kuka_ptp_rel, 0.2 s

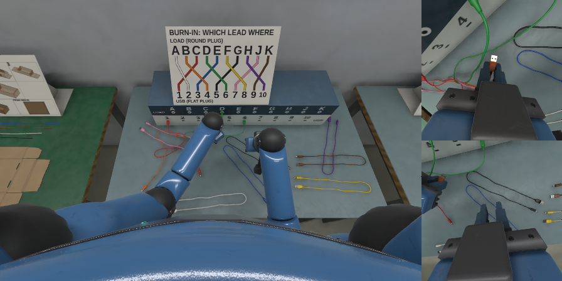R joints -9 -9 126 -3 -96 8, 440 -171 161, 37 0 -93, 1 -100 0, 21. L joints -29 16 82 -8 -83 -17, 538 -6 69, 29 0 -96, -69 -69 -21, 13. Torso joints 756. Base. Head 0 62. Camera 95 0 863, 47 0 -88, 0 -100 0

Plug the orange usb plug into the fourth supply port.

R: PTP_REL {A1 -0.05, A2 0.02, A3 -0.06, A4 -0.03, A5 0.04, A6 0.04}
L: PTP_REL {A1 0.18, A2 0.78, A3 -2.07, A4 -0.93, A5 3.14, A6 12.86}
L: GRIP(0.3)
